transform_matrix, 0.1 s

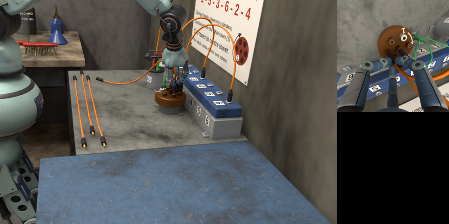R 587 -120 137, 20 27 -94, 64 69 33, 9, tips 0 -12 146, 12 7 147, -10 6 147. Base. Camera 192 -1217 552, 30 86 -42, 95 -29 8
matrix: -0.745 0.638 0.195 0.587 0.666 0.694 0.273 -0.120 0.039 0.333 -0.942 0.137; gripper: 0.009; thumb: 0.000 -0.012 0.146; index: 0.012 0.007 0.147; middle: -0.010 0.006 0.147
base: 0.000 0.000 0.000

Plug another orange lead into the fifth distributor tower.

matrix: -0.745 0.639 0.195 0.587 0.666 0.694 0.274 -0.120 0.040 0.333 -0.942 0.137; gripper: 0.000; thumb: 0.000 -0.008 0.146; index: 0.010 0.006 0.147; middle: -0.008 0.005 0.147
